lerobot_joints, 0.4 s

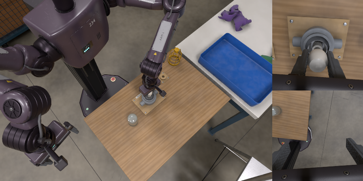R joints 3 146 7 105 -81 56 111, 383 -394 470, 0 0 -100, 0 -100 0, 110. L joints 95 20 -112 101 -69 0 156, 428 50 111, 0 0 -100, -25 -97 0, 34. Torso joints 780. Base. Camera 637 -293 1095, -26 29 -92, 80 60 -4
{"right_j1.pos": 3.4, "right_j2.pos": 145.9, "right_j3.pos": 6.7, "right_j4.pos": 104.6, "right_j5.pos": -80.6, "right_j6.pos": 56.3, "right_j7.pos": 111.5, "right_grip.pos": 100, "left_j1.pos": 94.5, "left_j2.pos": 20.0, "left_j3.pos": -111.7, "left_j4.pos": 100.8, "left_j5.pos": -69.5, "left_j6.pos": 0.4, "left_j7.pos": 155.7, "left_grip.pos": 31, "t1.pos": 780.1, "forward.pos": 0.0, "left.pos": 0.0, "turn_left.pos": 0.0}

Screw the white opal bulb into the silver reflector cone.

{"right_j1.pos": 3.3, "right_j2.pos": 145.9, "right_j3.pos": 6.7, "right_j4.pos": 104.5, "right_j5.pos": -80.6, "right_j6.pos": 56.3, "right_j7.pos": 111.4, "right_grip.pos": 100, "left_j1.pos": 94.0, "left_j2.pos": 19.9, "left_j3.pos": -111.8, "left_j4.pos": 100.6, "left_j5.pos": -69.3, "left_j6.pos": 0.0, "left_j7.pos": 155.6, "left_grip.pos": 27, "t1.pos": 780.1, "forward.pos": 0.0, "left.pos": 0.0, "turn_left.pos": 0.0}
